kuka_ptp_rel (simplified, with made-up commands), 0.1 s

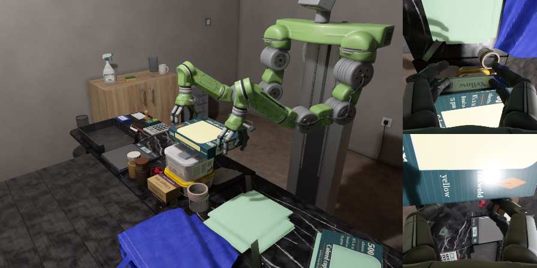R joints 24 4 72 48 115 164 87, 540 -365 276, 15 8 -99, 99 -2 15, 78, tips 18 -47 147, 18 47 147, -18 46 147, -18 -46 147. L joints -26 11 59 57 113 158 -43, 545 -35 274, 15 -10 -98, 99 -1 15, 79, tips 18 48 147, 18 -47 147, -18 -48 146, -18 48 147. Torso joints 691. Camera 1355 753 867, -58 -70 -43, -77 64 -1

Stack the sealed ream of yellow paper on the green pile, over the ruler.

R: PTP_REL {A1 -2.73, A2 -0.25, A3 -0.36, A4 1.03, A5 -0.37, A6 0.02, A7 2.55}
R: GRIP(77.0)
L: PTP_REL {A1 2.61, A2 -1.36, A3 1.75, A4 -0.44, A5 0.28, A6 0.30, A7 -2.59}
L: GRIP(79.6)
